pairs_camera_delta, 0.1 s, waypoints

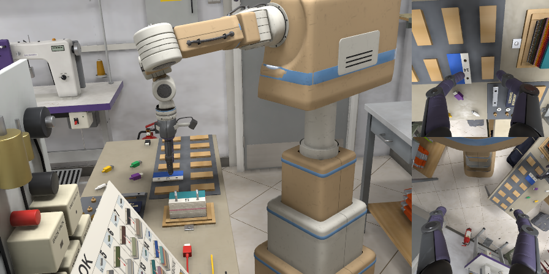R 158 -481 1411, 6 92 38, -79 27 -55, 126, tips 0 -74 146, 0 74 147. L -105 81 1249, 5 93 37, 4 37 -93, 60, tips 0 38 146, 0 -38 146. Base. Camera 623, -6 -92 -38

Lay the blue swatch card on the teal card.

R: position x=+0 y=+0 z=+0 | L: position x=-17 y=+15 z=+66 rotation rx=-0.3 ry=+0.4 rz=+0.5 grip=-1 thumb thumb_x=+0 thumb_y=-1 thumb_z=+0 index index_x=+0 index_y=+1 index_z=+0 | base forward=+0 left=+0 turn_left=+0.0
